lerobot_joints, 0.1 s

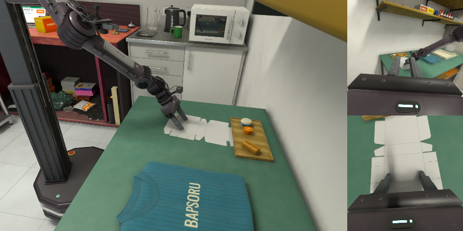R joints 33 25 -67 43 -2 -33 89, 609 -314 16, 56 -27 -78, -44 -90 0, 70. L joints -54 57 -9 128 6 30 24, 318 124 342, 64 -77 0, -77 -64 0, 24. Torso joints 945. Base. Camera 398 -1103 568, 17 83 -53, 98 -18 4
{"right_j1.pos": 33.2, "right_j2.pos": 24.9, "right_j3.pos": -66.6, "right_j4.pos": 42.9, "right_j5.pos": -1.5, "right_j6.pos": -33.4, "right_j7.pos": 89.3, "right_grip.pos": 64, "left_j1.pos": -54.3, "left_j2.pos": 57.4, "left_j3.pos": -8.7, "left_j4.pos": 128.1, "left_j5.pos": 5.7, "left_j6.pos": 30.4, "left_j7.pos": 24.2, "left_grip.pos": 22, "t1.pos": 944.6, "forward.pos": 0.0, "left.pos": 0.0, "turn_left.pos": 0.0}

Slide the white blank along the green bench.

{"right_j1.pos": 28.1, "right_j2.pos": 29.4, "right_j3.pos": -67.3, "right_j4.pos": 54.4, "right_j5.pos": 1.5, "right_j6.pos": -38.9, "right_j7.pos": 89.8, "right_grip.pos": 64, "left_j1.pos": -54.6, "left_j2.pos": 57.5, "left_j3.pos": -8.5, "left_j4.pos": 128.3, "left_j5.pos": 5.8, "left_j6.pos": 30.4, "left_j7.pos": 24.2, "left_grip.pos": 22, "t1.pos": 944.1, "forward.pos": 0.0, "left.pos": -0.1, "turn_left.pos": 0.0}
